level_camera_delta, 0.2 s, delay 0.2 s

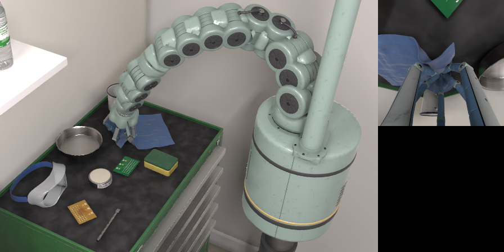R -165 1197 1460, -15 87 47, -77 -40 49, 7, tips 0 -9 192, 11 -4 192, 6 8 192, -6 8 192, -8 -3 192. Camera 1212, 4 62 78, 100 -6 0

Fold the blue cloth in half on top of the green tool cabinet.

R501504497500500500493t500501500i499500499m495493499r505493499l510503499
